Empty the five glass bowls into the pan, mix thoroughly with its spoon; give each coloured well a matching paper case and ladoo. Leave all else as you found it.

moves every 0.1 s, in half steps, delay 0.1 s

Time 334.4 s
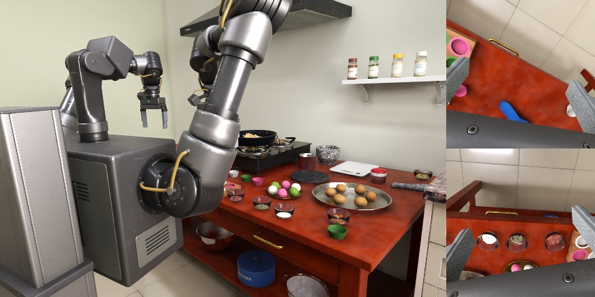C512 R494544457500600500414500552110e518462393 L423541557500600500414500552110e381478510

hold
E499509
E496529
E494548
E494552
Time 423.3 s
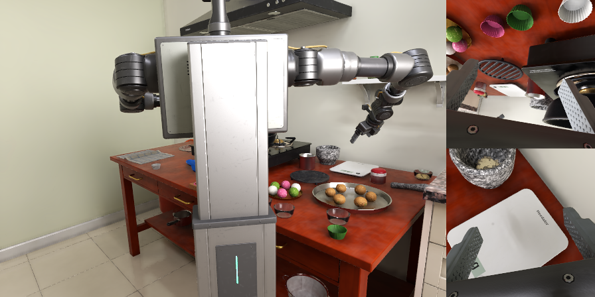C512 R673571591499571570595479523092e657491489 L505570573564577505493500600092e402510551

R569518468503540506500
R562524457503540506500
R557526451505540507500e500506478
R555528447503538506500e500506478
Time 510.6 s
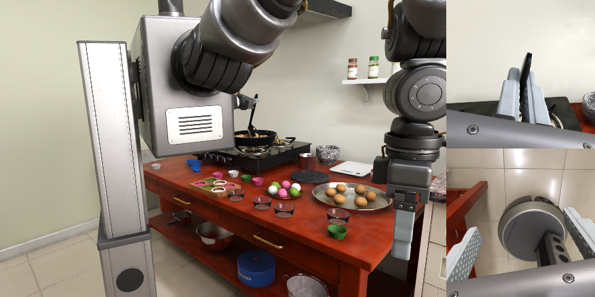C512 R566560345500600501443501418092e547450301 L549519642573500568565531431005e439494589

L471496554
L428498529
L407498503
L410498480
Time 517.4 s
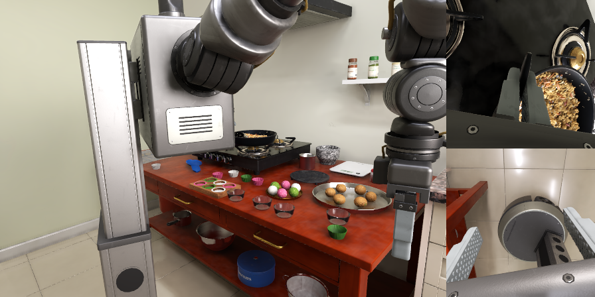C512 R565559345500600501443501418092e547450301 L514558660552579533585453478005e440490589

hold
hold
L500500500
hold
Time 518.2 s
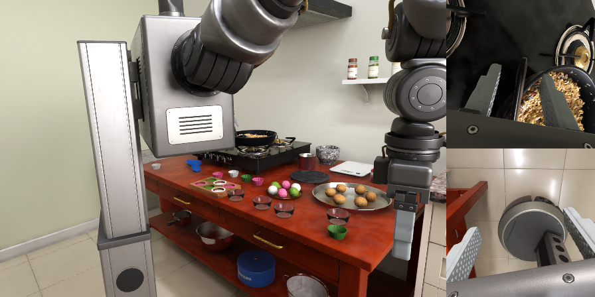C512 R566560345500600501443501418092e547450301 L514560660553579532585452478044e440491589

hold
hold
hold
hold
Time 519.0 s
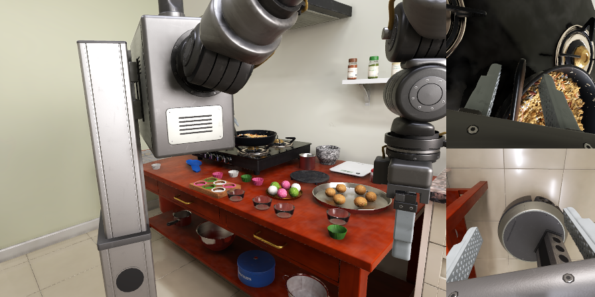C512 R566560345500600501443501418092e547450301 L514560660553579532585452478044e440491589

hold
hold
hold
hold
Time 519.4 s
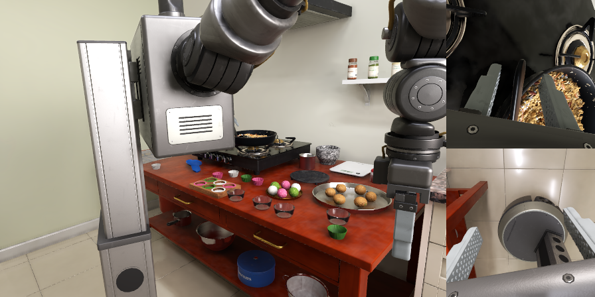C512 R566560345500600501443501418092e547450301 L514560660553579532585452478044e440491589

hold
hold
hold
hold
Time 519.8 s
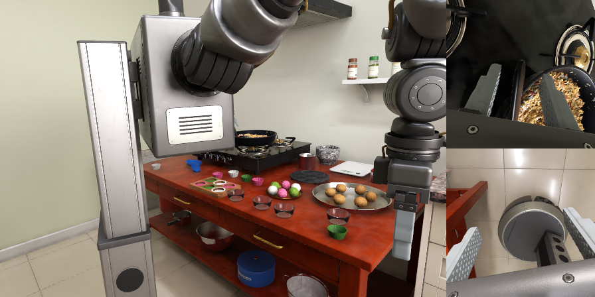C512 R566560345500600501443501418092e547450301 L514560660553579532585452478044e440491589

hold
hold
hold
hold
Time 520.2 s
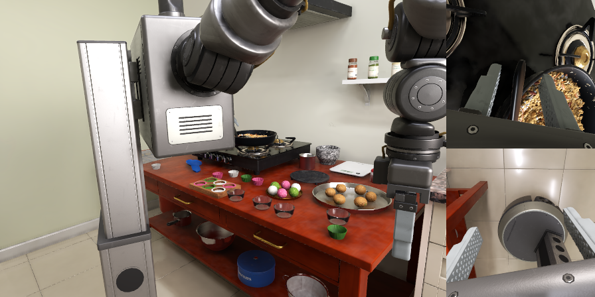C512 R566560345500600501443501418092e547450301 L514560660553579532585452478044e440491589

hold
hold
hold
hold
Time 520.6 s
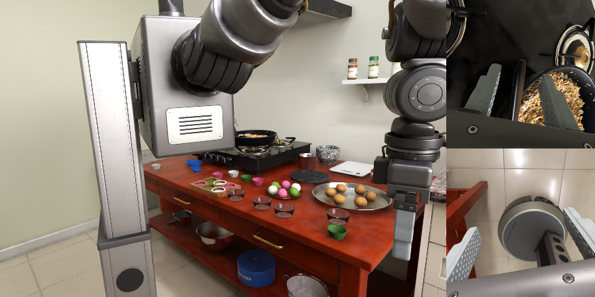C512 R566560345500600501443501418092e547450301 L514560660553579532585452478044e440491589

hold
hold
hold
L492488494
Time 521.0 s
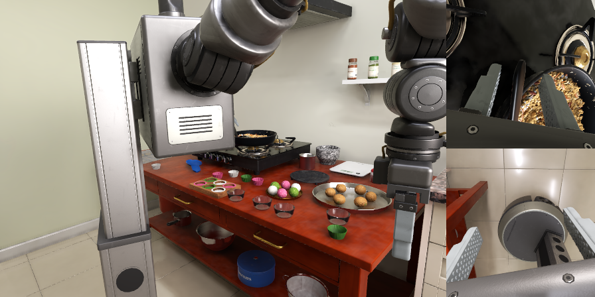C512 R566560345500600501443501418092e547450301 L514560660553579532585452478044e440491589

L482472487501500501472
L465446478
L457434463499500501500
L471458434496500501500
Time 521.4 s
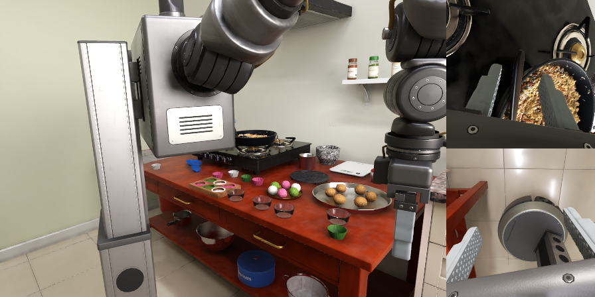C512 R566560345500600501443501418092e547450301 L508550655552579533585453478028e430488587

L496490405494502503500
L513512389
L516518386496502504500
L515520382494502503500
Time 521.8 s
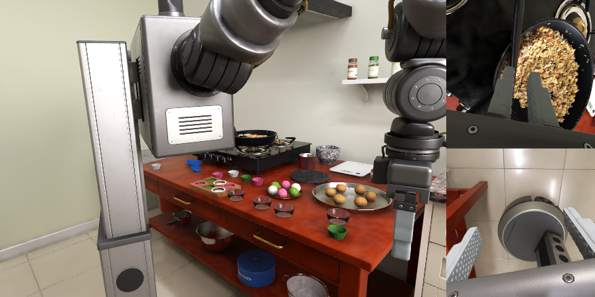C512 R566560345500600501443501418092e547450301 L509550634551581531586454479016e420488584

L512520384493504504500
L513530389491504505500
L515542390489504505500
L513558394487504507500
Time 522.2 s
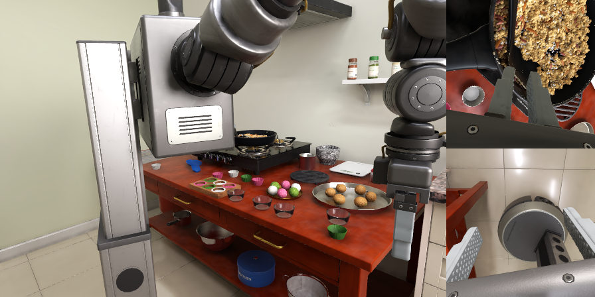C512 R565560345500600501443501418092e547450301 L512556611549584525587456479016e418488584

L510568403484506509500
L508580413483508511500
L507588422480508511500
L505596429478508512500
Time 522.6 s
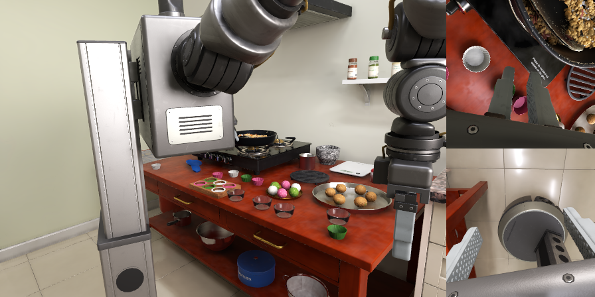C512 R566560345500600501443501418092e547450301 L514573592543589513589459480016e425490586

L503596436481508512500e556518516
L502596438481508512500e560520512
L505586444483508511500
L501568455486506508500
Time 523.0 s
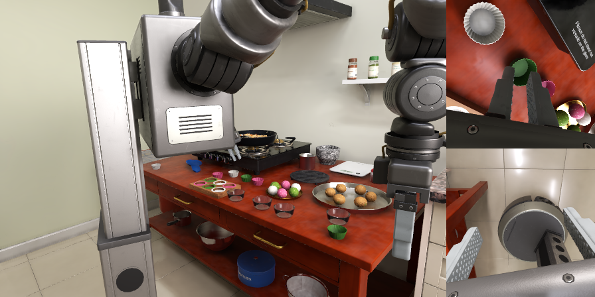C512 R566560345500600501443501418092e547450301 L515593579536593498592465481016e438495588

L501542472491504505500
L499520487
L499506496499500501500
hold
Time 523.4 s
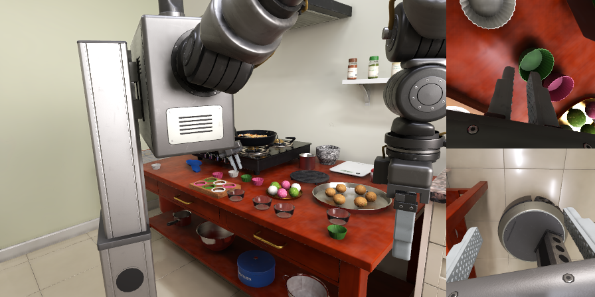C512 R566560345500600501443501418092e547450301 L514599575533594494592466481016e442497589

hold
hold
hold
hold
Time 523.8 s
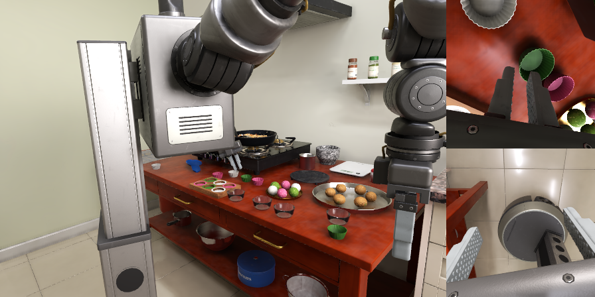C512 R566560345500600501443501418092e547450301 L515598575533594494592467481016e442497589

hold
L506512497499500499500
L511526495
L517542492
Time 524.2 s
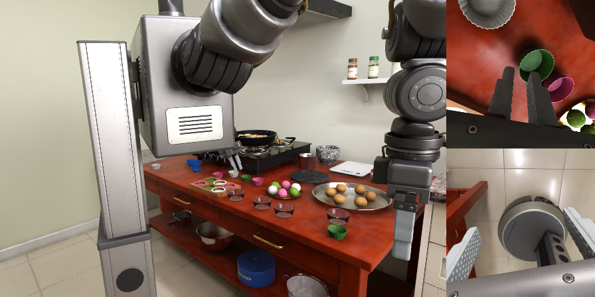C512 R565560345500600501443501418092e547450301 L516601575533594493592466481016e443498589

L520548492
L516544493
L511532498
L507516499
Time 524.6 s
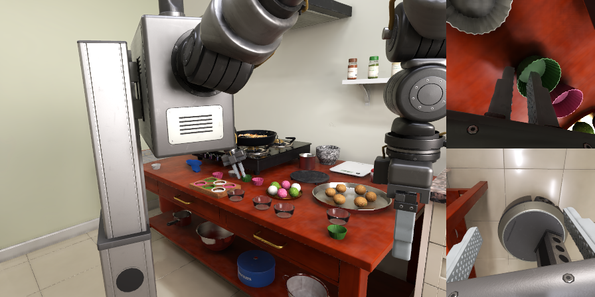C512 R566560345500600501443501418092e547450301 L519610573533594493592466481016e450503588

hold
L500500500
L500500500500500500497
hold
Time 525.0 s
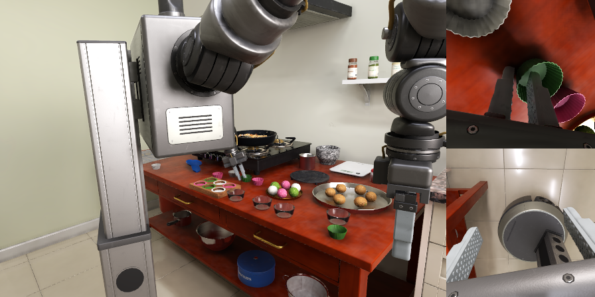C512 R566560345500600501443501418092e547450301 L519611573533594493592466481016e450504588

L500500500500500500496
hold
L500500500500500500497
hold
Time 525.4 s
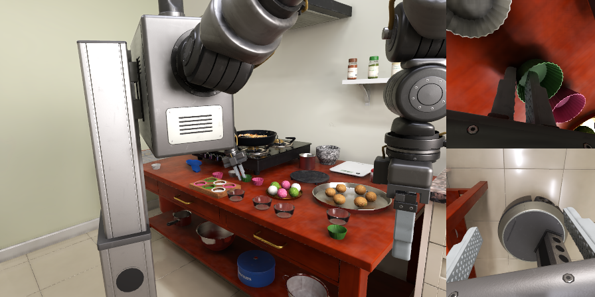C512 R566560345500600501443501418092e547450301 L519611573533594493592466481008e450504588

L500500500500500500497
hold
L500498500
L500488500
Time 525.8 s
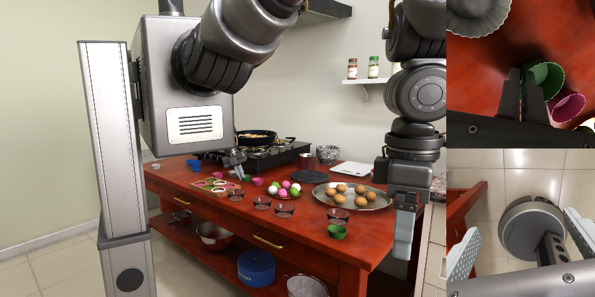C512 R566560345500600501443501418092e547450301 L519611573533594493592466481004e450504588

L500476500
L499458499
L497444500
L500450500
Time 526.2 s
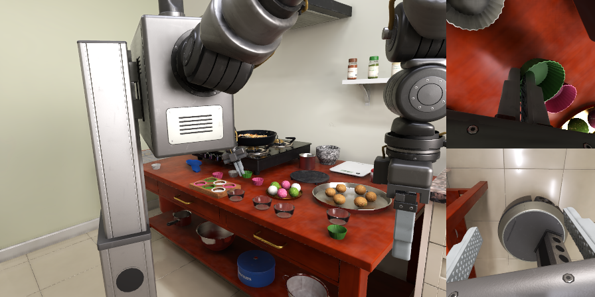C512 R566560345500600501443501418092e547450301 L519603573534594493592466481004e447500589

L500466500
L500486500
hold
hold
